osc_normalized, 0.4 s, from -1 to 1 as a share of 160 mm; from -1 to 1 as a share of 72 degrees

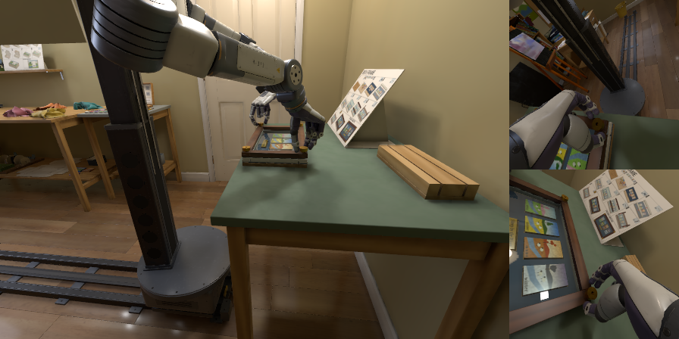R 478 -241 865, -1 -1 -100, 82 57 -1, 34, tips 15 22 124, 23 72 125, 6 72 125, -10 40 65, -21 39 59. L 383 131 865, -1 1 -100, 91 42 0, 35, tips 15 -22 124, 23 -72 125, 6 -72 125, -10 -41 63, -21 -39 59. Base. Camera 302 -887 1078, 4 92 -40, 100 -6 -3

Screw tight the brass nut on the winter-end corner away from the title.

[0.002, -0.005, 0.001, 0.002, -0.002, 0.436, 0.29, 0.000, 0.000, 0.000, 0.000, 0.000, 0.000, 0.000, 0.000, 0.000, 0.000, 0.000, 0.000, 0.000, 0.000, 0.000, 0.000, 0.002, -0.001, 0.001, -0.005, 0.439, 0.27, 0.000, 0.000, 0.000, 0.000, 0.000, 0.000, 0.000, 0.000, 0.000, 0.000, 0.000, 0.009, 0.000, 0.000, 0.000, 0.000, 0.000, 0.000]
